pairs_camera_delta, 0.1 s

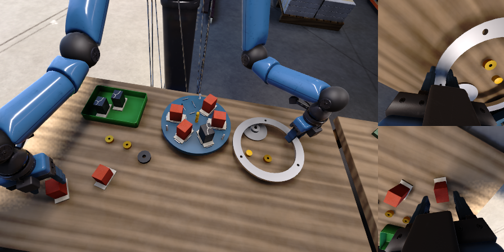R -400 163 556, -8 54 84, -90 31 -29, 60. L 406 43 761, -8 54 84, -92 28 -27, 29. Base. Camera 673, 8 -55 -83

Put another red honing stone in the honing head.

R: position x=-3 y=+4 z=+7 rotation rx=-0.3 ry=+0.8 rz=+0.4 | L: position x=-1 y=-1 z=-1 rotation rx=-0.4 ry=-0.9 rz=+0.6 grip=-11 | base forward=+0 left=+0 turn_left=+0.0
